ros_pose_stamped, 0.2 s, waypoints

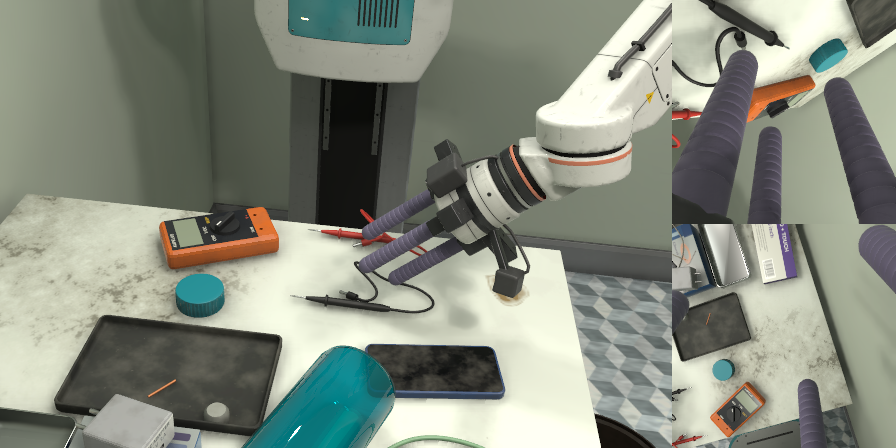R 664 -336 409, 57 -10 -81, 34 -87 35, 116. L 601 88 78, 1 -75 -66, 89 -30 35, 50. Camera 1273 95 579, -82 -7 -57, -12 99 5
right_pose: {position: {x: 0.6640, y: -0.3362, z: 0.4086}, orientation: {x: 0.926, y: 0.223, z: 0.282, w: 0.119}}
right_gripper: {position: 0.1160}
left_pose: {position: {x: 0.6013, y: 0.0876, z: 0.0776}, orientation: {x: 0.779, y: 0.474, z: -0.208, w: 0.353}}
left_gripper: {position: 0.0502}

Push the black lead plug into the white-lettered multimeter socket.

right_pose: {position: {x: 0.6638, y: -0.3362, z: 0.4087}, orientation: {x: 0.926, y: 0.223, z: 0.282, w: 0.119}}
left_pose: {position: {x: 0.5996, y: 0.0851, z: 0.0696}, orientation: {x: 0.789, y: 0.461, z: -0.201, w: 0.353}}
